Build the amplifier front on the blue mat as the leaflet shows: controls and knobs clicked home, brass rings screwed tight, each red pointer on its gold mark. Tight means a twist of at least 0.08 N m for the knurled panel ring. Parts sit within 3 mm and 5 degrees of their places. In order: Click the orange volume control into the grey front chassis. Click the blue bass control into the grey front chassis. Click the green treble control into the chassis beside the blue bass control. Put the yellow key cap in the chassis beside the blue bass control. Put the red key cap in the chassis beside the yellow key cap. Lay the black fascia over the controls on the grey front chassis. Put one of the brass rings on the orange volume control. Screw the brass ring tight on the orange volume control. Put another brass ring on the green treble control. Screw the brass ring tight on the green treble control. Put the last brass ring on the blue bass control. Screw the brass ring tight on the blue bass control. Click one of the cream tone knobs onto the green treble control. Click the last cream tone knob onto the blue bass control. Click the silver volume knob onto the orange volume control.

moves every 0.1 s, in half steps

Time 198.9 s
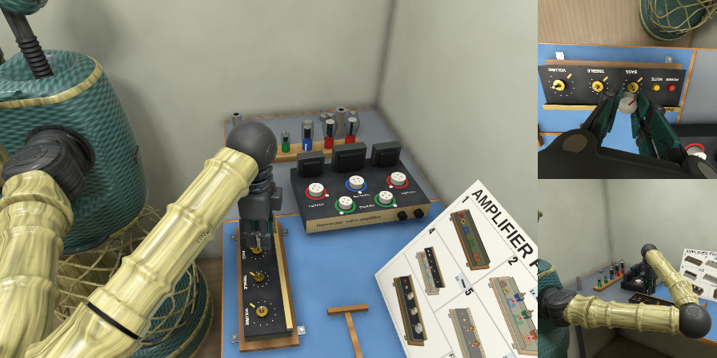C540 R488642370499600501517499599025e415614278

R511506425
R507512443
R505514469
R503514489
R501510499
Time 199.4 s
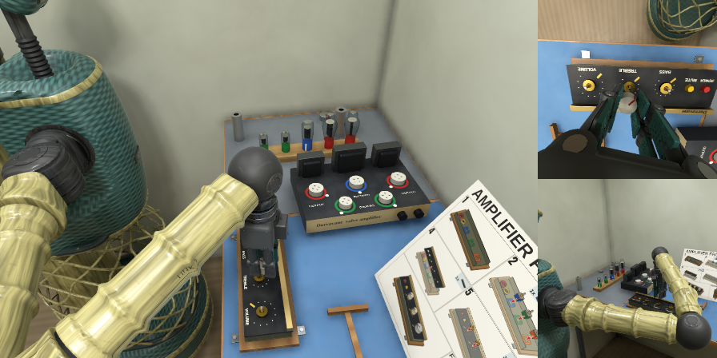C540 R490645356500600500516500599025e406615275

R500506500
hold
hold
hold
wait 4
R492504503
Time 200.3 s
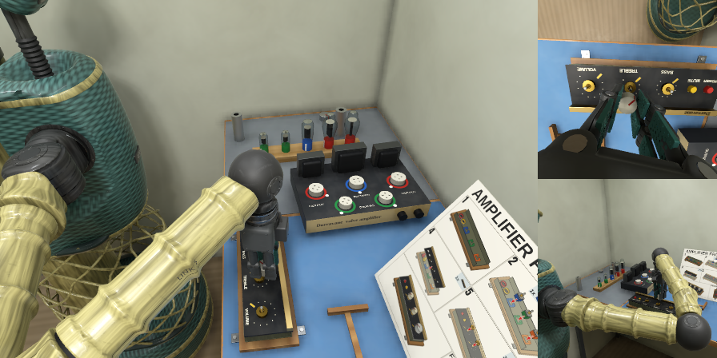C540 R490646356500600500516500599025e405615275

R483508506
R482512505
R486514503
R493516504
R497516503
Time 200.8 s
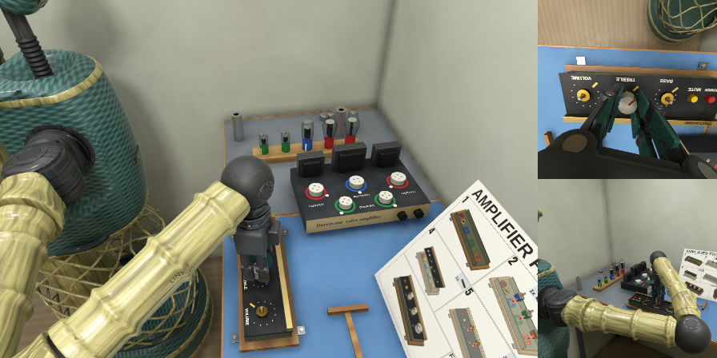C540 R487650357500600500516500599025e403616274

hold
hold
hold
R499504501
R499510501
R499512501
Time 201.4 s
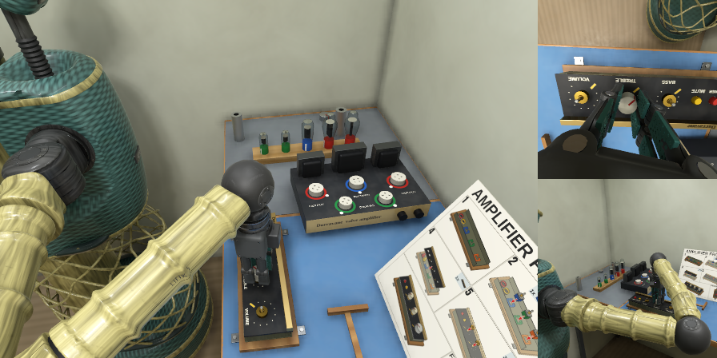C540 R487652357500600500516500599025e402616274

R499514501
R499518501
R499522501
R499526501
R499530501500498503500
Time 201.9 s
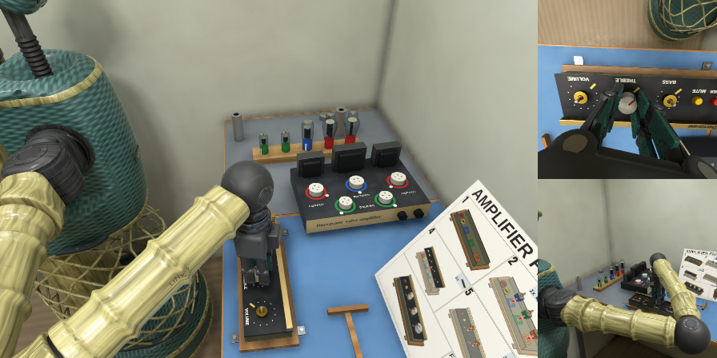C540 R487652357501600500516500599025e402616274

R499530501
R499534501
hold
R499536501
R499538501
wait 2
R499530501
R499520501
R499512501
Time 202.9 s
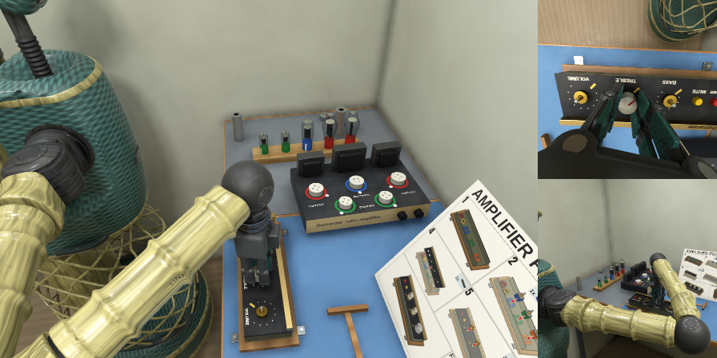C540 R487652357501600500516500599025e402616274

R499504501
R499500501
R499496501
hold
hold
R499496501500500500511
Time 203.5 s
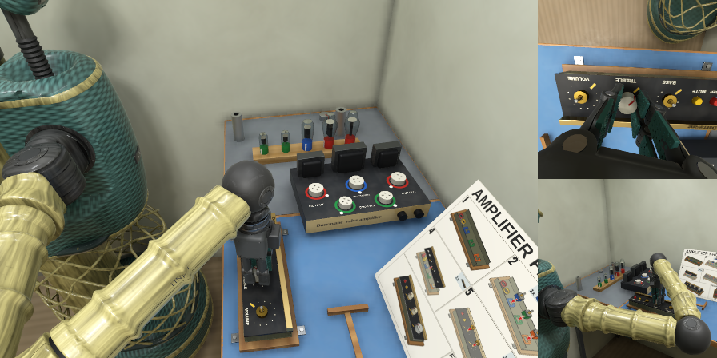C540 R487652357500600500516500599025e402616274

hold
hold
hold
hold
hold
R500480503
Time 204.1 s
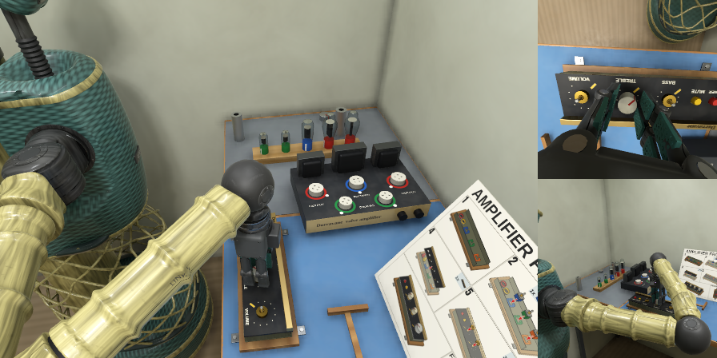C540 R487652357500600500516500599036e402616274

R503458506500500500507
R510440515
R523434531499498501500e557490516
R544438553499488501500e588490529
R561448572500478500500e610484544
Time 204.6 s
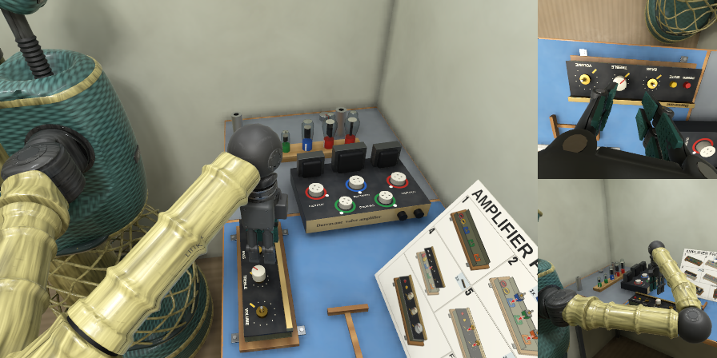C540 R492636364500600500512500599043e415613278

R571462587500470500500e617482554
R576474594500462500500e615478560
R579484597500456500500e603454566
R580490599500452500500e592444566
R580492599500448497500e587442572
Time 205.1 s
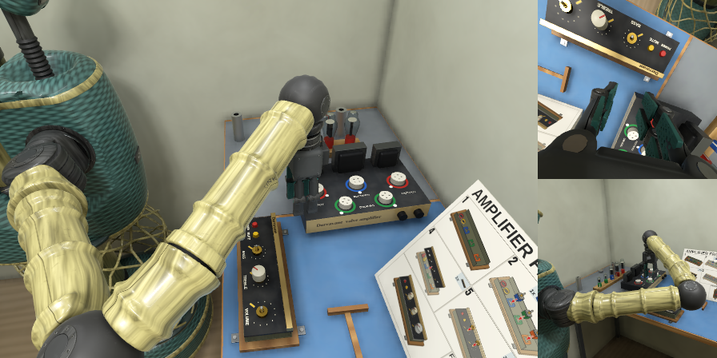C540 R513629389499600500475500597043e445604295

R581496597500446497500e582448576
R580496596501444499500e583468582
R580496596501442499500e583484587
R581498597501440499500e580494590
R579498597503440497500e569480590
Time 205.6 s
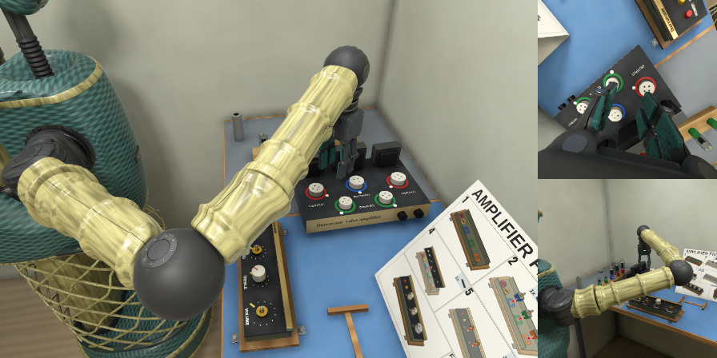C540 R536628415499600500428499570043e468595319

R579496597501442496500e562462598
R580494596500442497500e559476600
R581496597500444497500e559490606
R581500597501446499500e555498610
R583498596501448499500e549498616
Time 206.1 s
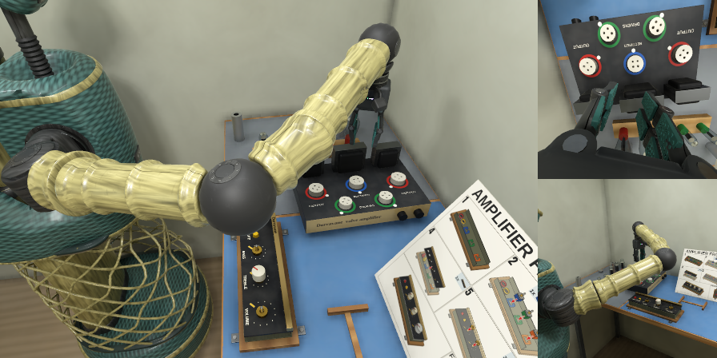C540 R558626442499600500403499523043e485590349

R583502596501452496500e545506618
R580510593501458496500e540506621
R577518585500464497500e531510618
R568526571500472497500e524516606
R559538557500480497500e515520586
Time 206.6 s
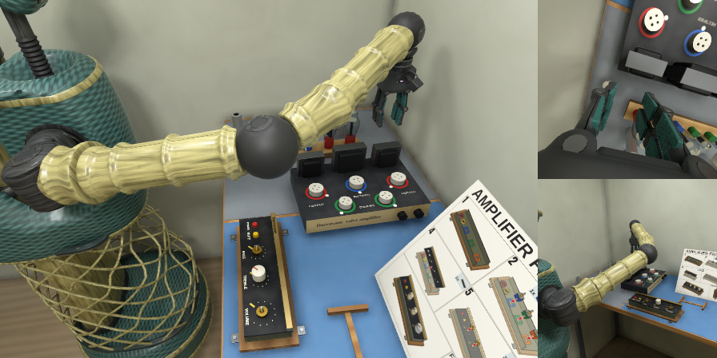C540 R579629466499600500401499485043e495592382

R550558537e511530563
R542574523e509538542
R531588511e508546521
R521588507e504544507
R511580503e506540503
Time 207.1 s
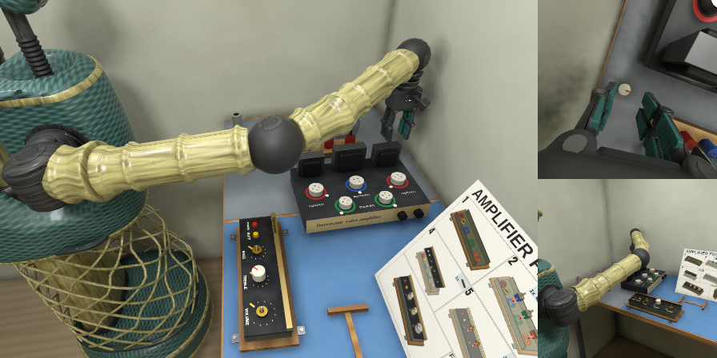C540 R588647473499600500402499481043e498602394

R504562498e503534491
R500542497e503522491
R499526499
R499512501
hold
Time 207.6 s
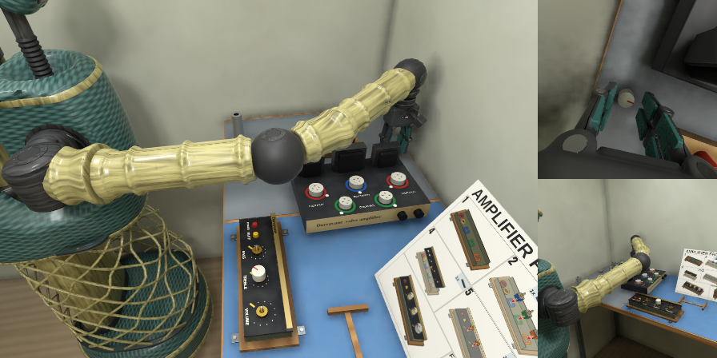C540 R589660473500600500402500481043e499607393

R500500500
hold
hold
hold
R500510503
R502522504
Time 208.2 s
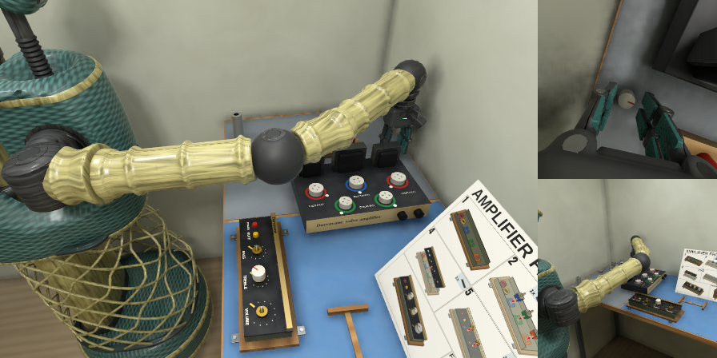C540 R589662473500600500402500481043e499608394

R501526501
R500518500
R500508500
hold
hold
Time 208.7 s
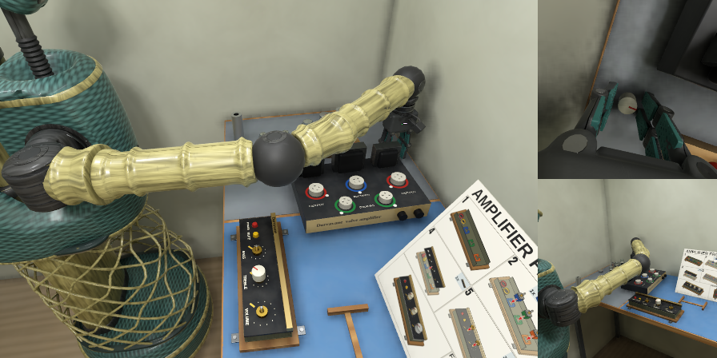C540 R590665473500600500402500481043e499610394

R499500501500498500460
R499500501500498500460
R500500500500500500460
R500500500500502500469
hold
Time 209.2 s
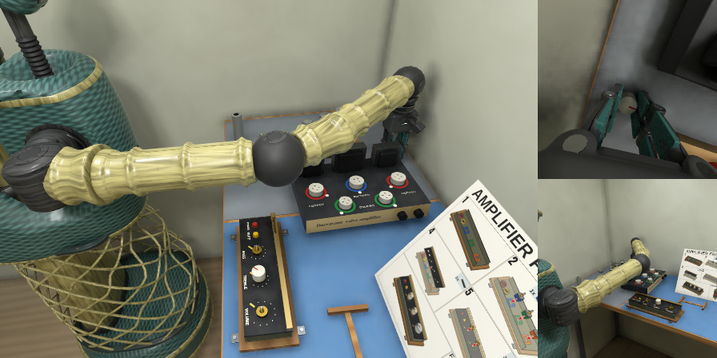C540 R590665473500600500402500481025e499610394

hold
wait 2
R500478500
R499454501e497484500
R492426506e497470503
R485410510e494456503
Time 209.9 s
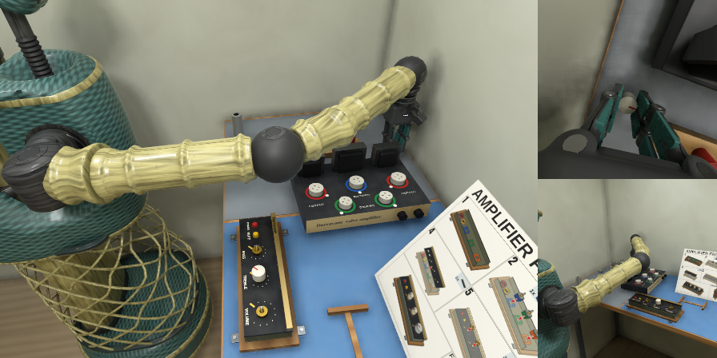C540 R589656474500600500402500481025e499606394

R481400515e492452503
R475400515e492450503
R468412505e490456488
R459424488500502500500
R441440463501506501500
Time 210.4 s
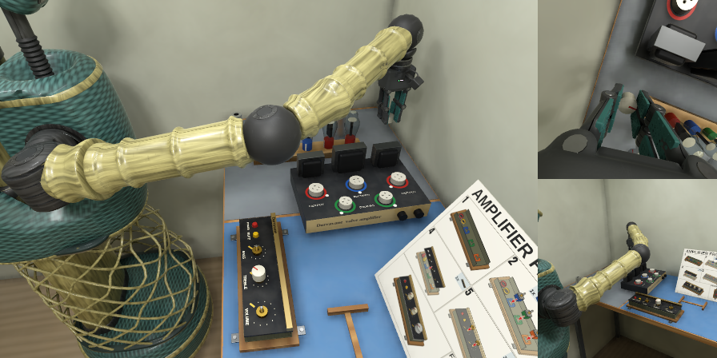C540 R582633476501600500402501481025e496593391

R425454439501512501500e482476394
R413470420500516503500e474492373
R409486410500518503500e469494371
R407498406500522503500e460502368
R407504406500524503500e455506374
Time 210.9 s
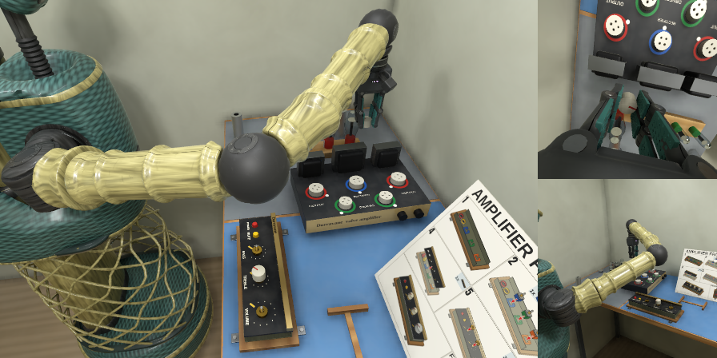C540 R558624454502600500400502497025e488589357

R409508405500526503500e451508381
R409508405499526504500e445508387
R407508403499526504500e439510390
R409508405500528503500e432512391
R409508405500528503500e427514394
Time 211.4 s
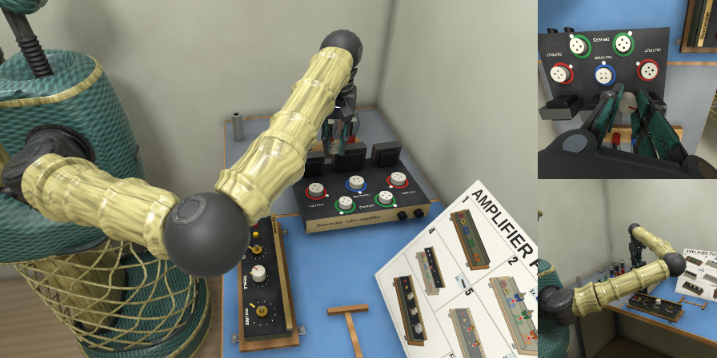C540 R532626428502600500402502522025e472591325

R409508405500526503500e423514401
R409508405500526503500e416516403
R409508405500524503500e412518410
R409510405500522503500e405522412
R410512406500520503500e400530416
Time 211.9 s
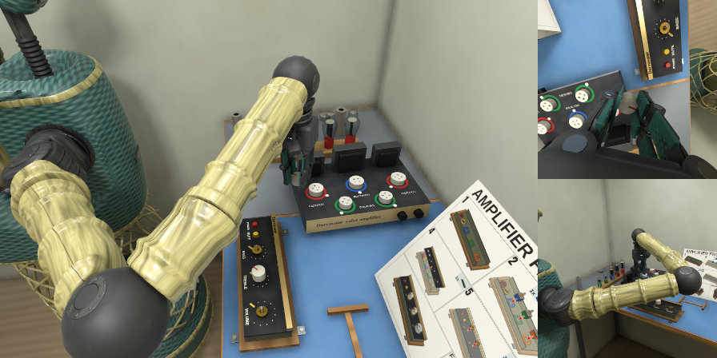C540 R510628404502600500409501542025e448596299

R417514410500518503500
R425518417499514501500
R439528431499508501500
R453540444
R471552464
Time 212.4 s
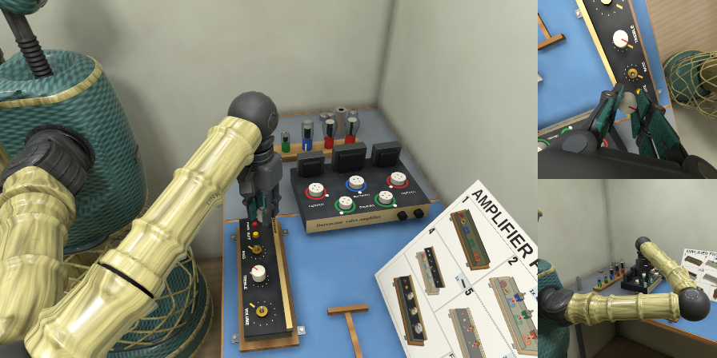C540 R489635381501600500415501553025e423604282

R485554481
R493542493499500501500
R497526500
R500512500
R500504500
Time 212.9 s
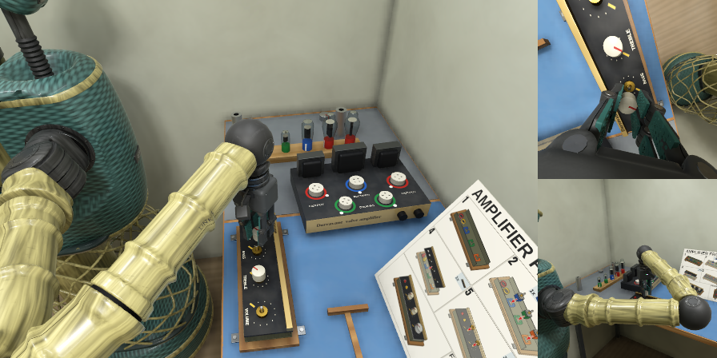C540 R487645378500600500415500553025e419607280

hold
R500500503
hold
hold
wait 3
R496506493
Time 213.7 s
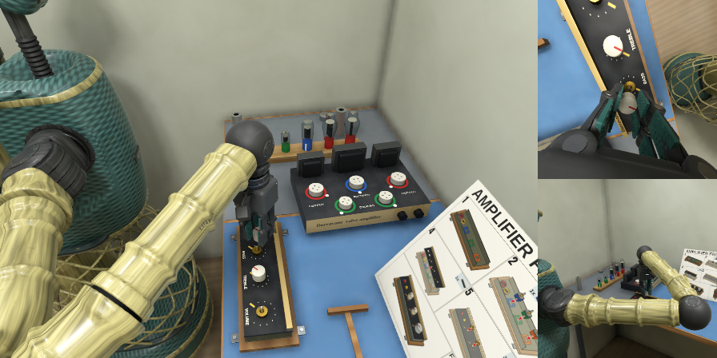C540 R487645378500600500415500553025e419607280

R491512486500498500500
R488514486
R491516489500498500500
R496518496
R499516499
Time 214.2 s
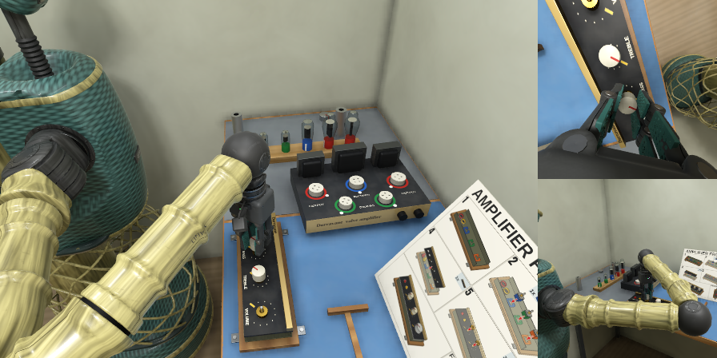C540 R485650375500600500414500552025e415610278

R500510500
hold
hold
R499504501
R499508501
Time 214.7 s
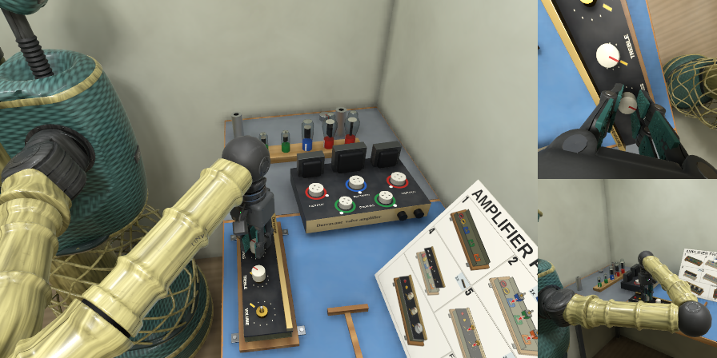C540 R485652375500600500414500552025e415610278

R500510500
R500514500
R500518500
R500522500
R500526500
R500530500
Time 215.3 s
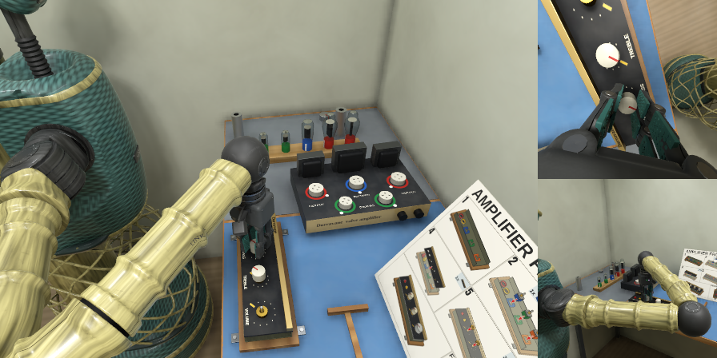C540 R485652375501600500414501552025e414610278

R499532499
R499534499
hold
R499536499
R500538500
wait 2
R499530499e499516499
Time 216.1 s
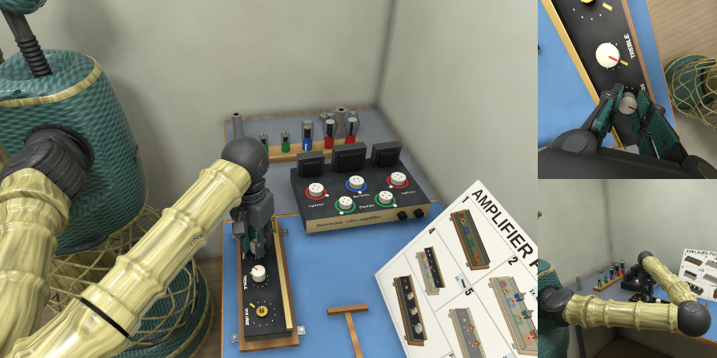C540 R485652375501600500414501552025e414610278

R499520499
R499512499
R500504500
R500498500
R500496500
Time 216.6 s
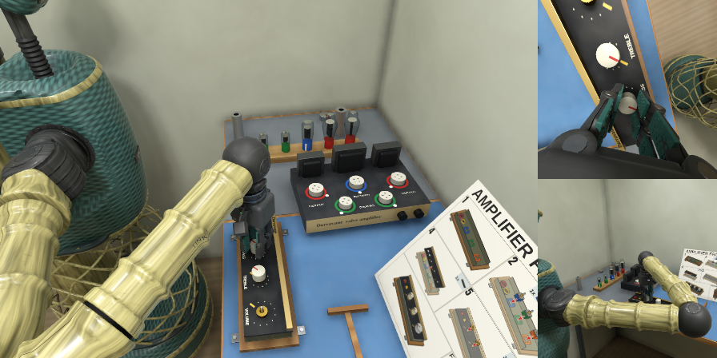C540 R485652375500600500414500552025e415611278

hold
hold
R497494500500500500511
hold
R500498500
hold
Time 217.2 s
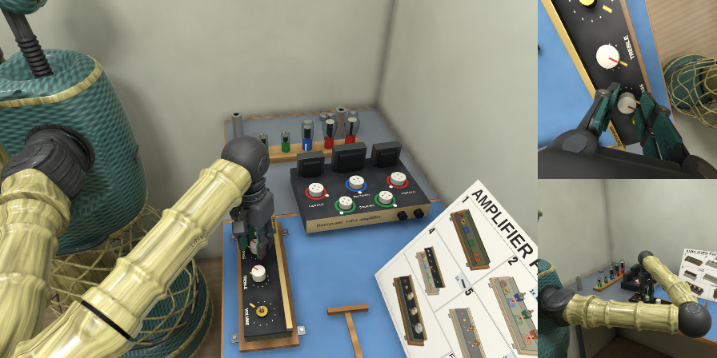C540 R485651375500600500414500552036e414611278

hold
hold
R502480507
R509460514500500500519
R522448532
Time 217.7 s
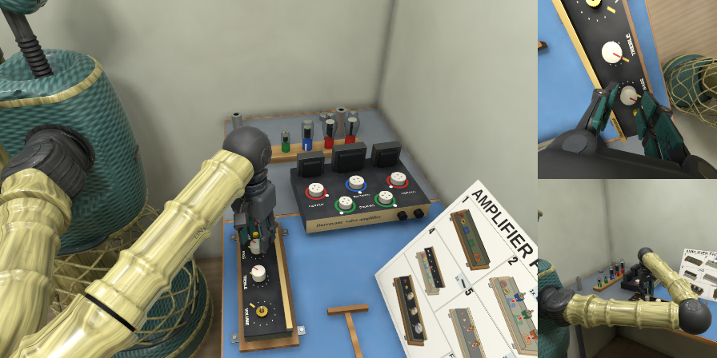C540 R487646377500600500414500552050e417609279

R534442549
R541442570499496501500
R543446585500490500500
R542458601500478500500e601466566
R539466612500464500500e604470574
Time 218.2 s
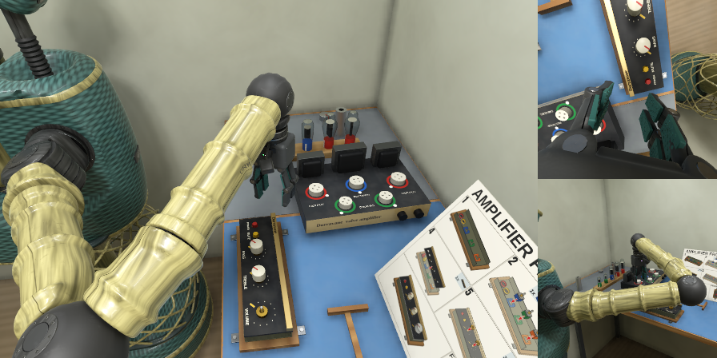C540 R498632399500600500409500540055e440599292

R537476618500452500500e599468581
R532480619501446499500e593472586
R530484622501440499500e588478590
R530488620501434499500e583480596
R530488620501430499500e579488597
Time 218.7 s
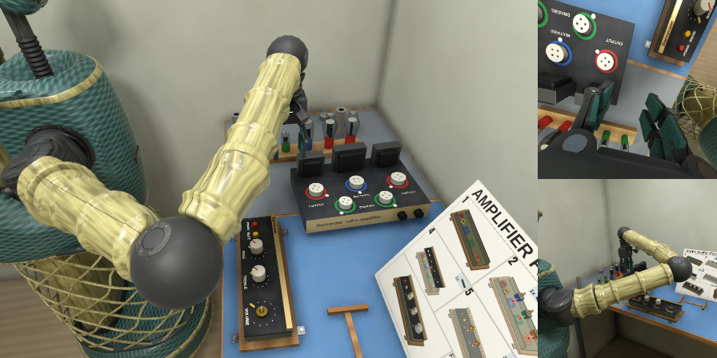C540 R507627432500600500401500485055e466591318

R530488622501428499500e575492602
R530490622501428499500e569494607
R530488622501428499500
R528488621501426499500e545464606
R528488621501426499500e539466609
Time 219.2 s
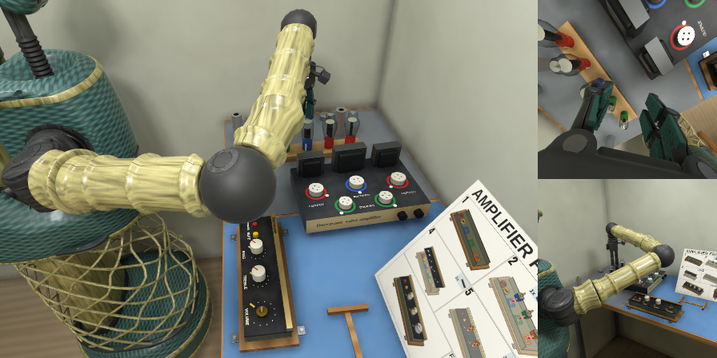C540 R515623466499600499434499425055e484586348

R530488622501430499500e539488612
R531492621501434499500e538502617
R534500618501438499500e532508617
R535508619501442499500e527512620
R540520618503448497500e521518617
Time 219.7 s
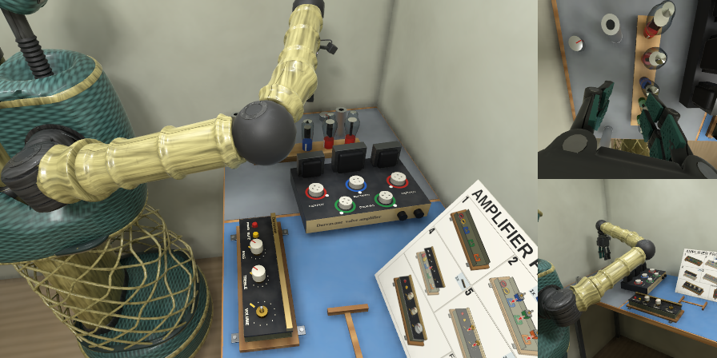C540 R524623500499600499488499401055e494586382

R544534611503458497500e515522609
R546552602501472499500e511530604
R550564592501486499500e506534595
R550578578e505542582
R551586568e502546574
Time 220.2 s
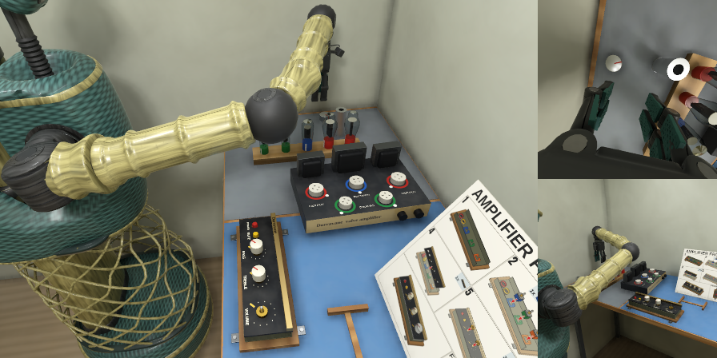C540 R536639526499600500507500400055e497594411

R545584557e500546566
R538576547e498542557
R528564532e498534537
R520552519e499528521
R511540505
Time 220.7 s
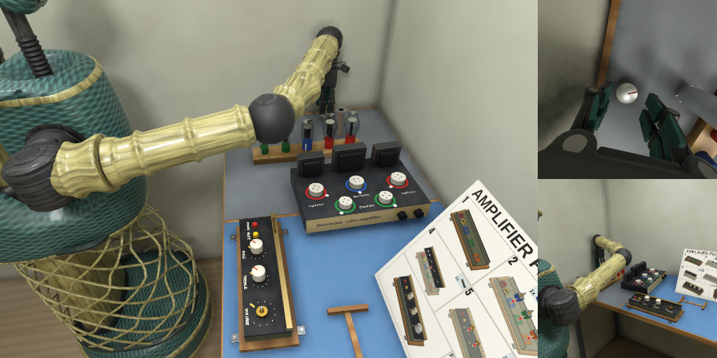C540 R544657536499600500507500400055e496605426

R506528500
R501512499
R500504500
hold
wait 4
R499500499
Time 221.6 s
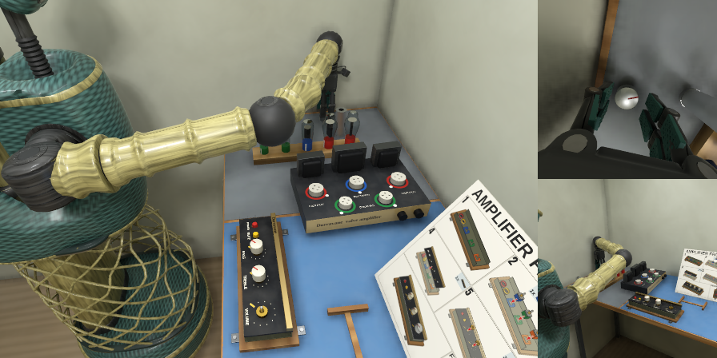C540 R544660536500600500507500400055e496606426

hold
hold
hold
R500512500
R500524503
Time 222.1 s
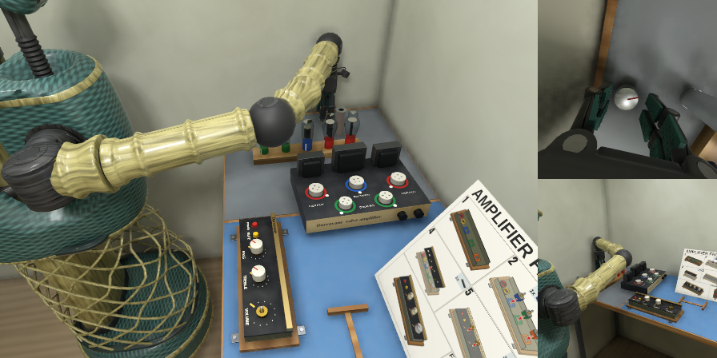C540 R544662536500600500506500400055e496607426

R500526503
R500518500
R499508499e501510499
R500502500
hold
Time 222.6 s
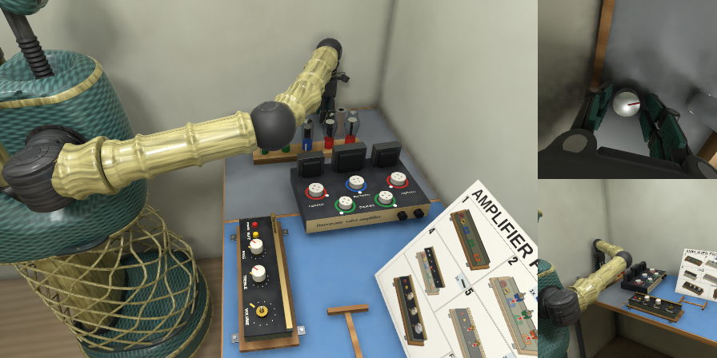C540 R544665536500600500506500400055e496609426

hold
R497500500500500500460
R500500500500500500460
R500500500500500500460
R500500500500500500461
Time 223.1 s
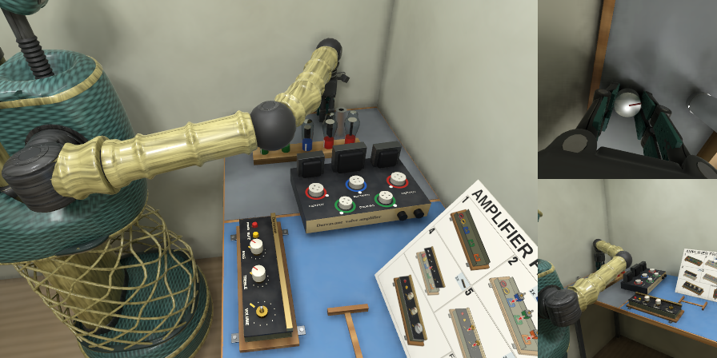C540 R544665536500600500506500400037e496609426

hold
hold
R500480500
R500454500
R499424499e496462502
R497404494500504500500e496456502
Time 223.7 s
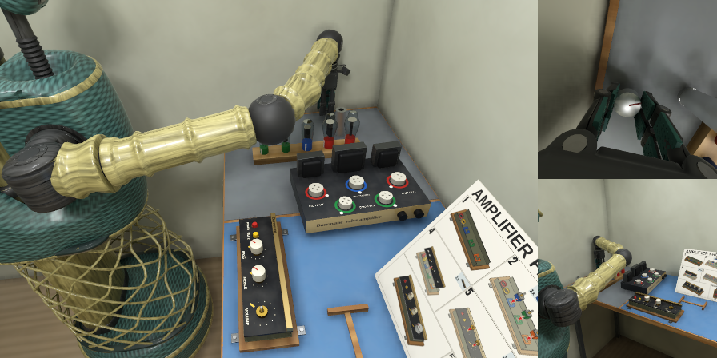C540 R544656536500600500507500400037e496604426

R495390485500514500500e494446489
R492388470500524500500e495442476
R489396454500530500500e498446456
R483414437499532501500e499454438
R478438416499534501500e501464412
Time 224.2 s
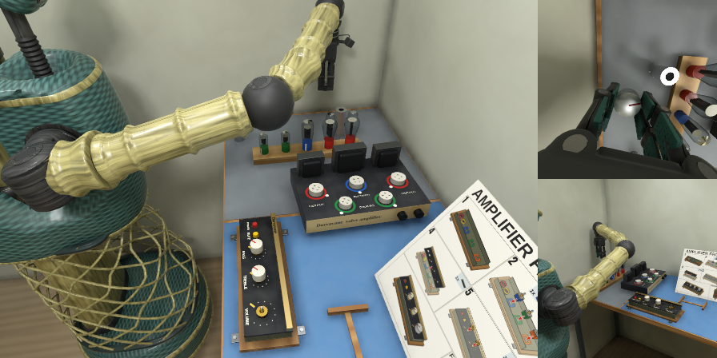C540 R542630528501600501487501401037e495589416

R474456397499538501500e500474390
R472476385500544503500e499484380
R470492380500548503500e493492371
R469504379499550501500e489498373
R467508378499552501500e482500375
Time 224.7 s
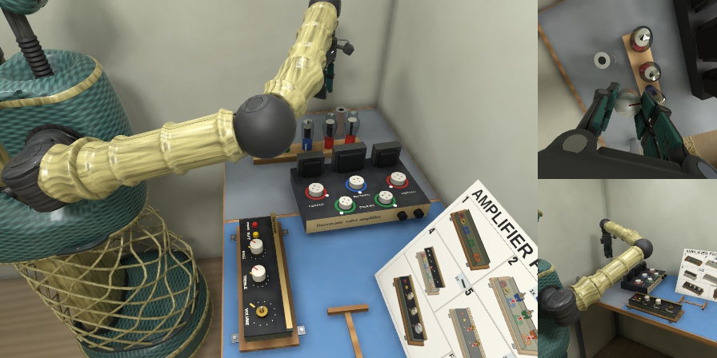C540 R534622498501600501449501414037e494585382

R467508378500554503500e476500380
R469508376500556503500e467500378
R469508376499558504500e462500383
R467508378497560503500e456502386
R467508378499560501500e448502384
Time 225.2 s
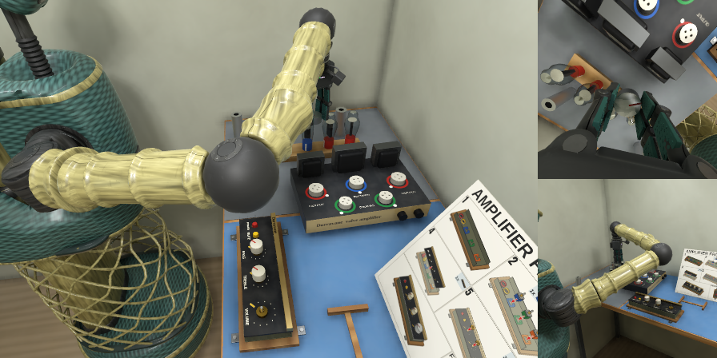C540 R525624461501600501409501458037e484585349

R467508378499558501500e444506388
R467508375499560501500e438508391
R467510378499560501500e433508397
R467508378499560501500e427510400
R466508376500558503500e421514403
